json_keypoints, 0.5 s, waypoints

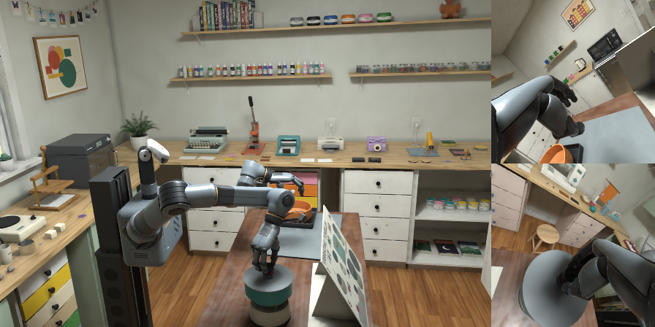R 549 -290 194, 0 1 -100, -54 -84 -1, 29, tips 18 21 124, 25 68 125, 6 67 125, -14 42 57. L 619 184 244, 44 10 -89, -87 -20 -45, 44, tips 16 -17 123, 26 -77 125, 6 -77 125, -15 -77 121. Base. Camera 689 -1487 943, -15 94 -31, 99 15 -5
{"right": {"points": [549.2, -291.6, 314.0, 562.7, -269.6, 194.2, 535.8, -311.1, 193.8], "thumb": [17.5, 21.5, 123.9], "index": [25.4, 68.0, 125.0], "middle": [5.6, 66.9, 124.9], "ring": [-13.5, 42.4, 56.5]}, "left": {"points": [566.3, 172.5, 351.2, 591.1, 177.7, 229.7, 646.6, 190.4, 258.2], "thumb": [16.3, -17.1, 123.4], "index": [26.3, -77.1, 124.6], "middle": [5.6, -77.4, 124.7], "ring": [-15.3, -77.4, 121.1]}, "base": [0.0, 0.0, 0.000]}

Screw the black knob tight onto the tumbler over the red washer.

{"right": {"points": [548.4, -292.8, 313.7, 544.3, -261.1, 194.1, 553.2, -321.2, 193.3], "thumb": [17.5, 17.6, 123.9], "index": [26.5, 74.1, 124.9], "middle": [5.6, 74.7, 124.7], "ring": [-13.5, 41.4, 61.5]}, "left": {"points": [565.5, 172.6, 351.5, 590.2, 177.7, 229.9, 645.9, 190.5, 258.6], "thumb": [16.4, -17.1, 123.5], "index": [26.7, -76.9, 125.2], "ring": [-15.4, -77.2, 121.1]}, "base": [-0.1, 0.0, 0.000]}
